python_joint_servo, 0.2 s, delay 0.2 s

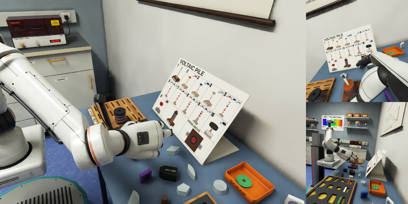R joints 58 23 94 36 89 -75, 539 -305 125, 20 75 -64, 96 -27 -1, 130, tips 21 -7 177, 34 143 178, 9 144 178, -14 57 94, -30 55 85. Torso joints 350. Camera 326 -806 576, 39 76 -52, 90 -45 2
arm.servo_j([1.012, 0.400, 1.646, 0.630, 1.561, -1.313])
arm.gripper.move(0.130)
arm.move_thumb(0.021, -0.007, 0.177)
arm.move_index(0.034, 0.143, 0.178)
arm.move_middle(0.009, 0.144, 0.178)
arm.move_ring(-0.014, 0.057, 0.094)
arm.move_little(-0.030, 0.055, 0.085)
torso.move(0.350)

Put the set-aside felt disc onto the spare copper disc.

arm.servo_j([0.924, 0.111, 1.897, 0.637, 1.052, -1.009])
arm.gripper.move(0.094)
arm.move_thumb(0.021, 0.012, 0.177)
arm.move_index(0.034, 0.124, 0.179)
arm.move_middle(0.009, 0.126, 0.178)
